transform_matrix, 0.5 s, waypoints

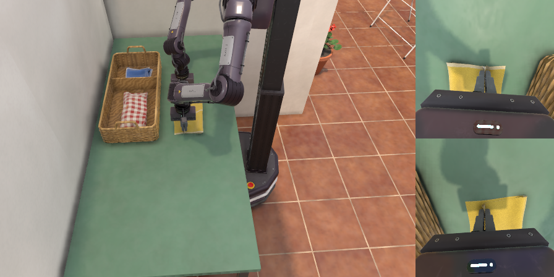R 323 31 23, 0 -1 -100, -99 -15 0, 2. L 286 258 22, 0 0 -100, 99 14 0, 2. Base. Camera 79 1256 1149, 6 -64 -76, -100 -10 0
right matrix: 0.146 -0.989 -0.003 0.323 -0.989 -0.146 -0.006 0.031 0.006 0.004 -1.000 0.023; gripper: 0.002
left matrix: -0.142 0.990 -0.003 0.286 0.990 0.142 -0.004 0.258 -0.004 -0.003 -1.000 0.022; gripper: 0.002
base: 0.000 0.000 0.000

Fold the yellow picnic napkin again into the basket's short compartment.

right matrix: 0.145 -0.989 -0.001 0.322 -0.989 -0.145 -0.005 0.030 0.005 0.002 -1.000 0.023; gripper: 0.036
left matrix: -0.142 0.990 0.001 0.286 0.990 0.142 -0.003 0.258 -0.003 0.000 -1.000 0.023; gripper: 0.038
